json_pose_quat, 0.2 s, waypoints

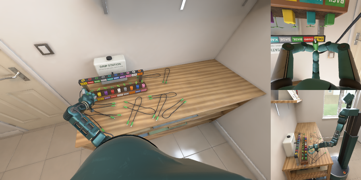R 616 242 154, 95 18 -27, -3 88 47, 9, tips 0 -14 136, 13 8 136, -8 5 132. Base. Camera 104 -18 708, 62 -15 -77, -24 -97 0
{"arm": {"position": [0.616, 0.242, 0.154], "rotation": [0.568, 0.128, 0.787, 0.205], "gripper": 0.009, "thumb": [0.000, -0.014, 0.136], "index": [0.013, 0.008, 0.136], "middle": [-0.008, 0.005, 0.132]}, "base": [0.000, 0.000, 0.000]}

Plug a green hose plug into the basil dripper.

{"arm": {"position": [0.645, 0.277, 0.155], "rotation": [0.598, 0.190, 0.752, 0.201], "gripper": 0.000, "thumb": [0.000, -0.006, 0.130], "index": [0.002, 0.001, 0.128], "middle": [-0.004, 0.002, 0.129]}}
